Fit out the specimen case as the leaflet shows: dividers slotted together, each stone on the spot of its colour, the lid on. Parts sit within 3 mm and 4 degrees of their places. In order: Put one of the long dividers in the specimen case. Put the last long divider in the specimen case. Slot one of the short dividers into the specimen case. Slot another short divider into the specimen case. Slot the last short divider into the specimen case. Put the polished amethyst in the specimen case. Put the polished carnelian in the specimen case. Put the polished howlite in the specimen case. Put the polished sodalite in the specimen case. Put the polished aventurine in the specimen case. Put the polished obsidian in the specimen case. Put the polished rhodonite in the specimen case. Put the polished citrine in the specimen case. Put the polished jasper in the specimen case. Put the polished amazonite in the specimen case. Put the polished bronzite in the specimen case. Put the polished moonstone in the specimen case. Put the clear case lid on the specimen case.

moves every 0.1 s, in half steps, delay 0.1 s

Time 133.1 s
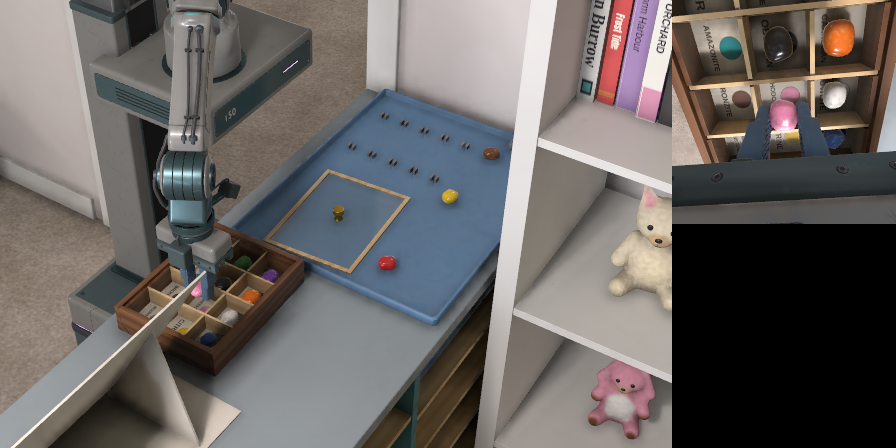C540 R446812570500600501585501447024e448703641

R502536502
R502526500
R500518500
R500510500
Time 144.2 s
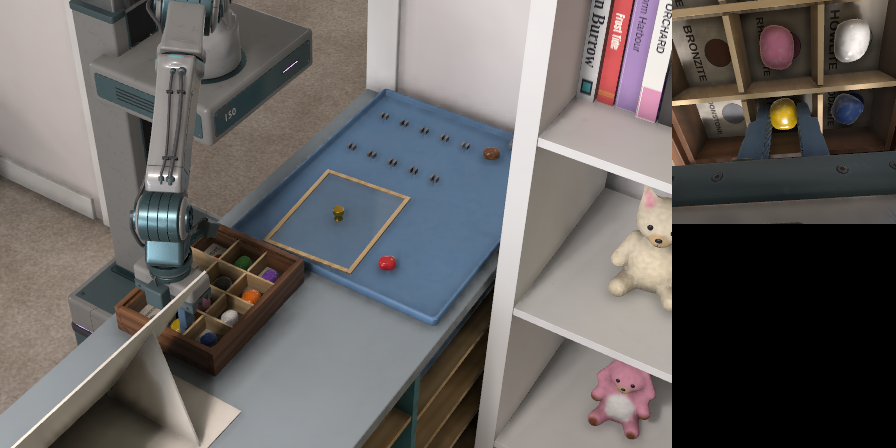C540 R438818558500600501585500447029e444716633

hold
R500500502
hold
hold
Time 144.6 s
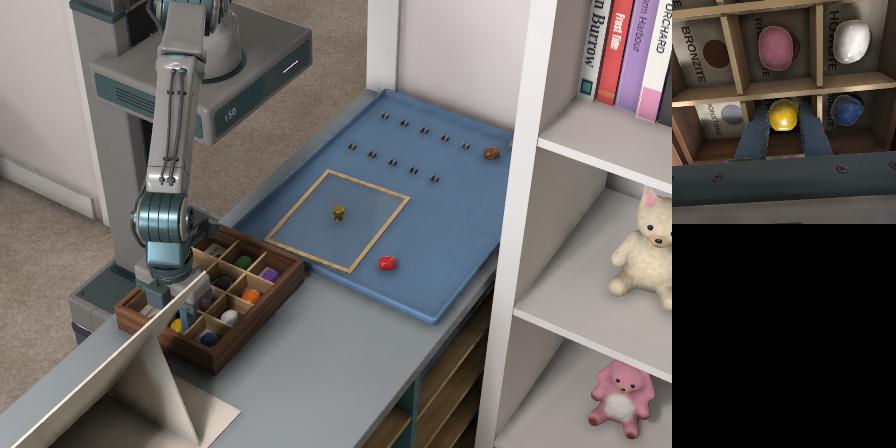C540 R438819558500600501585500447027e444715633

hold
R500488500
R500472500
R500452500
R506438503500500500507
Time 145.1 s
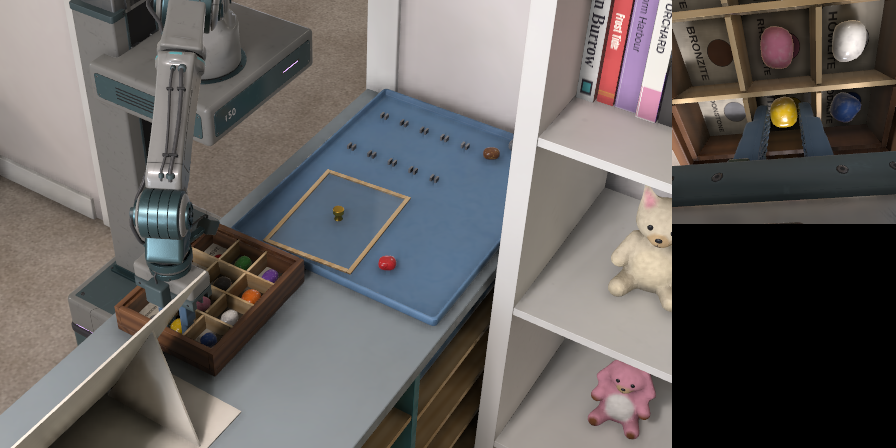C540 R438815558500600501585501447027e444713635

R532438516500506500500
R566448530500516500500
R592468543500528500500
R601482547500536500500
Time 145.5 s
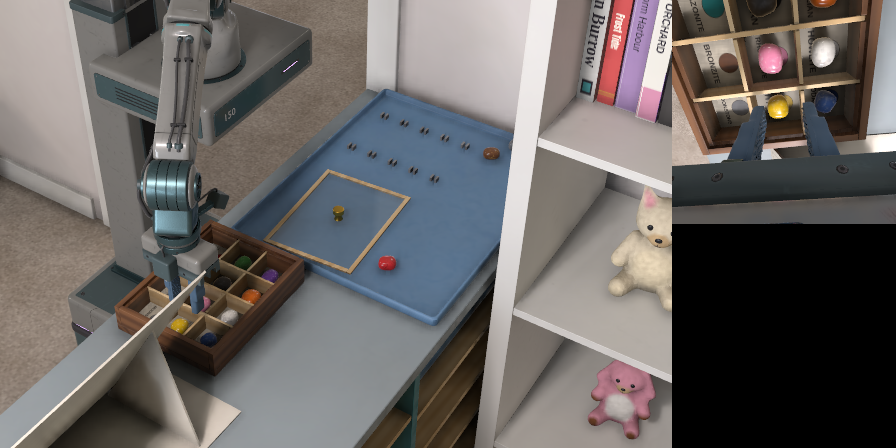C540 R447804562500600500580500441034e451704641

R605492549500538500500
R605496549500540500500
R605498549500540500500e557480535
R605500551502540500500
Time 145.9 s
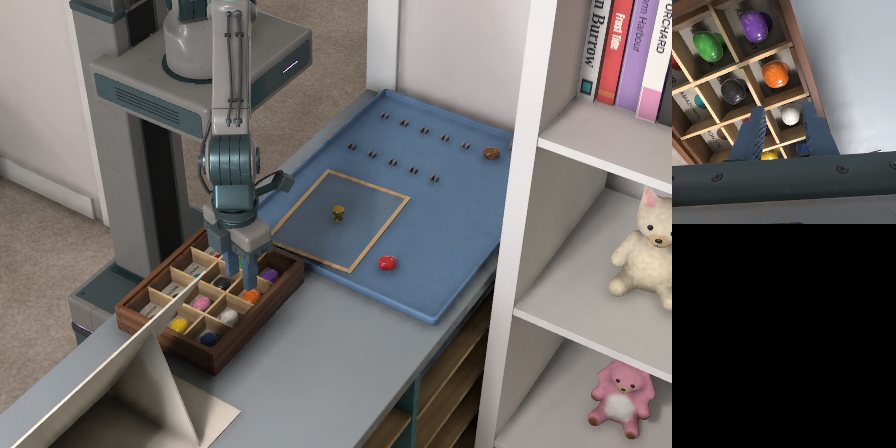C540 R471802573500600500558500419034e463699649

R605500549500540500500
R605500549500540500500
R605500549500540500500
R605500551500540498500
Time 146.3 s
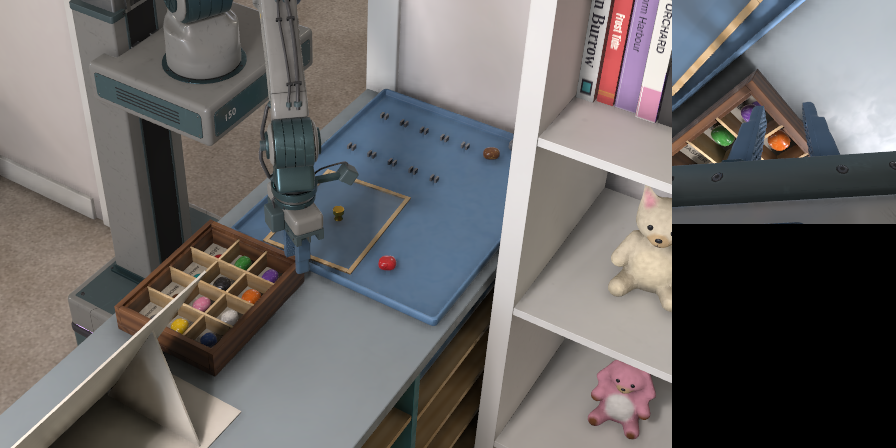C540 R489802582500600500537500407034e476697656

R605504551500538498500
R603506549500538500500
R595512546502532500500
R584518540500524500500
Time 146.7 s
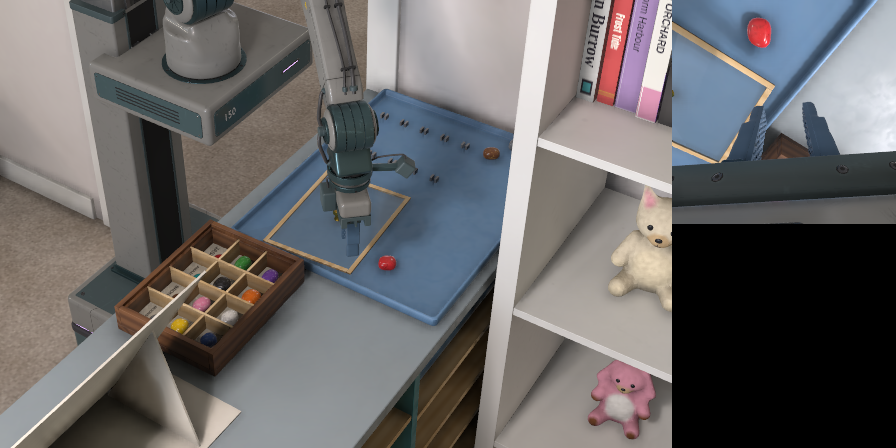C540 R510803592500600500510500401034e488699664

R558520527500514500500
R534520516
R513514506
hold
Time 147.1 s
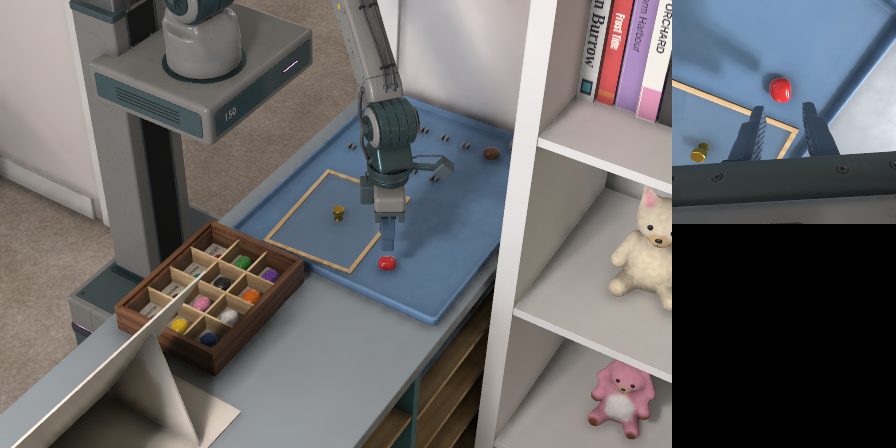C540 R521807597500600500501500400034e493701666

R500500500
hold
R498502500
R498516502
R498534502
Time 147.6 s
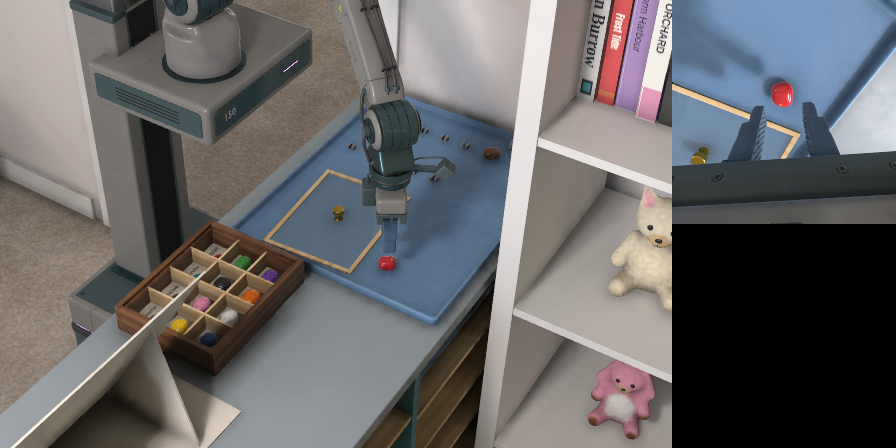C540 R521809598500600500502500400034e493702666

R498550502
R500556500
R500550500
R500536500
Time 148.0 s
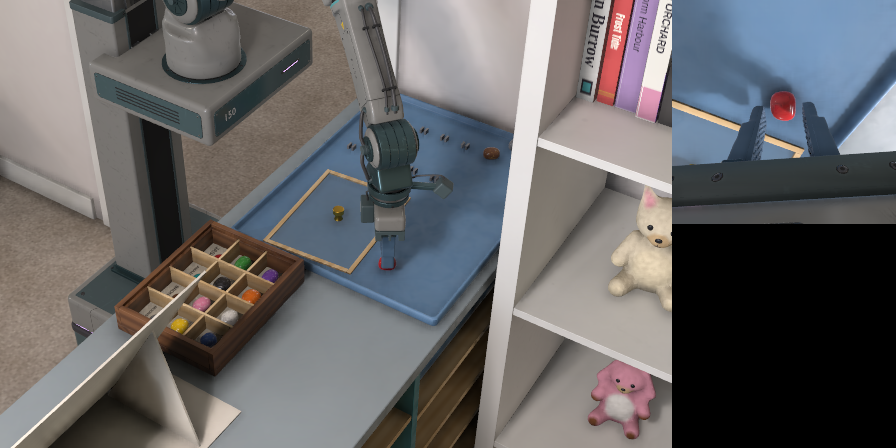C540 R521819598500600500502500400034e495707663

R500518500
hold
hold
R500498500500500500487
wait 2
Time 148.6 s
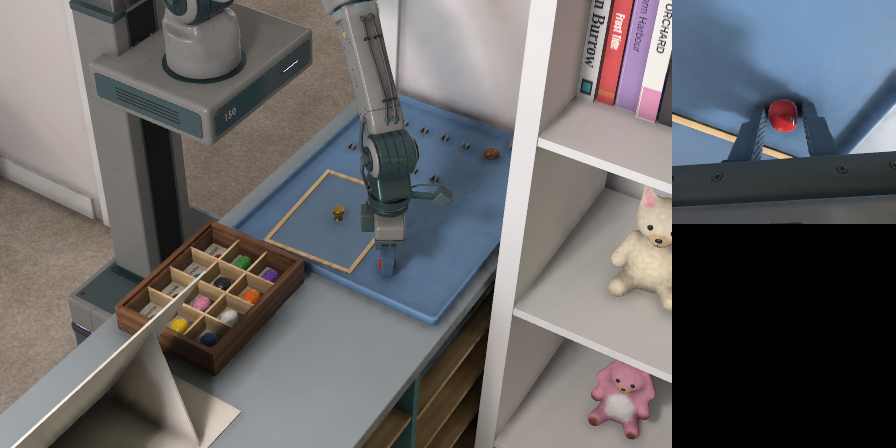C540 R521821598500600500502500400034e495708662

hold
hold
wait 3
R500496500
R500488500
